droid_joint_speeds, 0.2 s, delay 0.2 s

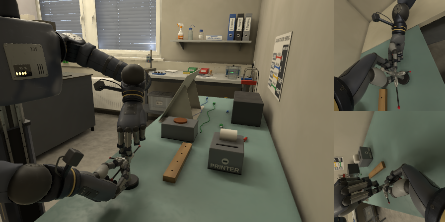R joints 55 47 -83 91 133 -23 51, 532 -44 929, -15 99 0, 70 11 -71, 4, tips 14 36 124, 23 54 125, 5 56 124, -10 43 56, -22 42 51. L joints 61 25 -66 98 63 -68 3, 526 -10 963, 0 3 -100, -48 88 3, 11, tips 15 -33 124, 24 -59 126, 6 -58 125, -9 -40 59, -21 -40 54. Torso joints 735. Camera 853 -439 1244, -41 86 -29, 90 44 2

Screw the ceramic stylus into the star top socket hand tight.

[0.00, 0.00, 0.01, 0.00, 0.00, 0.00, -0.01, 1.00, 0.000, 0.000, 0.000, 0.000, 0.000, 0.000, 0.000, 0.000, 0.000, 0.000, 0.000, 0.000, 0.000, 0.000, 0.000, -0.13, -0.51, -0.08, 0.09, -1.28, -1.33, 2.14, 0.89, 0.000, 0.000, 0.000, 0.000, 0.000, 0.000, 0.000, 0.000, 0.000, 0.000, 0.000, 0.000, 0.000, 0.000, 0.005, 0.000]
